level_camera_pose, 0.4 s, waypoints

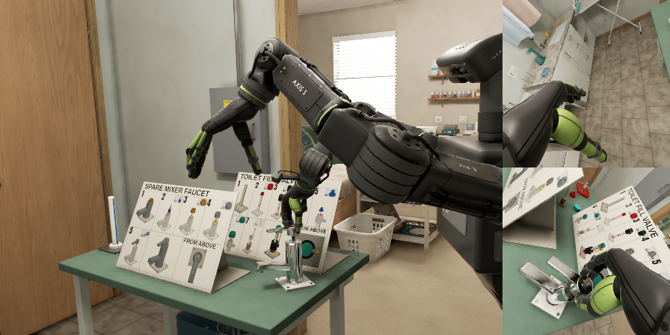R 103 400 1326, 0 100 -1, -38 1 92, 30, tips 14 24 124, 23 69 125, 5 69 125, -10 43 55, -22 42 51. L -54 150 890, 0 100 0, 100 0 -10, 96, tips 15 12 123, 21 -106 124, 4 -106 125, -13 -107 122, -28 -104 102. Base. Camera 572, -1 16 99, 100 5 0
R526600581500600499462501592030t500500500i500500500m500500500r500500500l500500500 L486538473500600500600500490096t500500500i500500500m500500500r500500500l500500500 B500500500

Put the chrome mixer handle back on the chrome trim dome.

R526605581500600499461501592016t502522494i499489497m500488496r500499500
